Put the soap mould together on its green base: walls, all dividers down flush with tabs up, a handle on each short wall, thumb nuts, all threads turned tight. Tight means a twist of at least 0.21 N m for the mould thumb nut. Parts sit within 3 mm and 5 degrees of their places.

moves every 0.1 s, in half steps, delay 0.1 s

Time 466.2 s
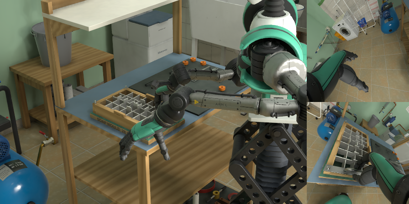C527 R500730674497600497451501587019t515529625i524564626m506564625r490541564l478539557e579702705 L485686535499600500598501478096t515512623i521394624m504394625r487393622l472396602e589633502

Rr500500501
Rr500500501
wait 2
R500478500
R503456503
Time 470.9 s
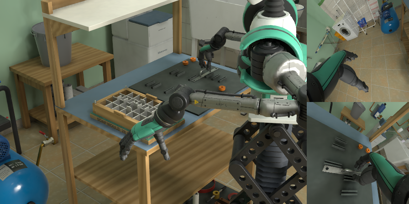C527 R556742807502600500451501587020t515530624i524565626m506564625r490540566l478539559e630681730 L485686535499600500598501478096t515512623i521394624m504394625r487393622l472396602e589633502

R500518500
hold
hold
hold
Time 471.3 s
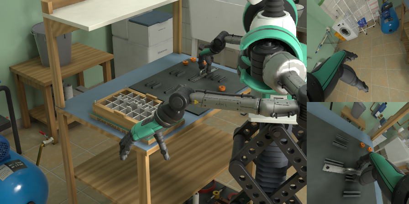C527 R556746807502600501451500587020t515530624i524565626m506564625r490540566l478539559e629683730 L485686535499600500598501478096t515512623i521394624m504394625r487393622l472396602e589633502

Rt500505500i500494500m500496500
hold
Rt500505500i500494500m500496500
Rt500505500i500494500m500496500
Rt500504500i500494500m500496500
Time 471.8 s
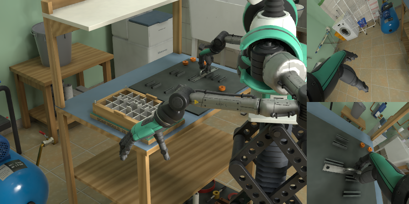C527 R556746807502600500451500587009t515535624i524558626m506559625r490540566l478539559e629683730 L485686535499600500598501478096t515512623i521394624m504394625r487393622l472396602e589633502

Rt500505500i500494499m500496500
Rt500505500i500495499m500495500
Rt500505500m500495500
R500490500t500502499i499500500m500501500
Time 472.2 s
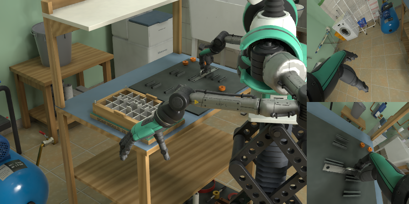C527 R556746807502600500451500587000t515540625i524551625m506554625r490540566l478539559e629683729 L485686535499600500598501478096t515512623i521394624m504394625r487393622l472396602e589633502

R500474500t501505498i499499499m500500499r500500499
R500460500t501509496i498496498m500498498r500500497l501500497
R500454500t501509497i499495498m499495498
R501462499r500500497
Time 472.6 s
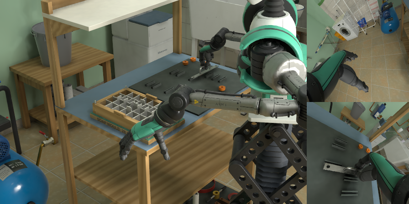C527 R556740807502600500451500587000t515543624i523552625m507553624r490540564l479539558e630682730 L485686535499600500598501478096t515512623i521394624m504394625r487393622l472396602e589633502

R500478500t501508497i499494498r500500497l501501498
Rr500500497l501501498
Rr500500497l500500498
Rr500500497l500500498
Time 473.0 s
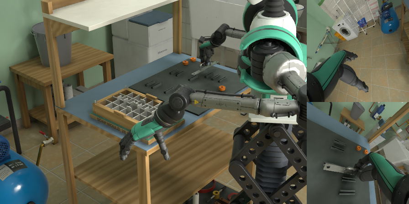C527 R556737807502600501451500587000t514543624i524551625m506552624r490540561l480540555e631681730 L485686535499600500598501478096t515512623i521394624m504394625r487393622l472396602e589633502

R500486500
R501464499r500501498l500501498e508486506
R496446496
R487438490
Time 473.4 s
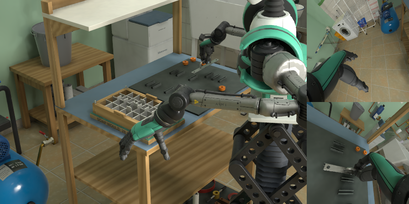C527 R556732807501600501451500587000t514543623i524551625m506552624r491541558l479540552e632680731 L485686535499600500598501478096t515512623i521394624m504394625r487393622l472396602e589633502

R473446479r499501498l500501499
R456462468i498495498
R438476455r499501499
R422482445r500502499
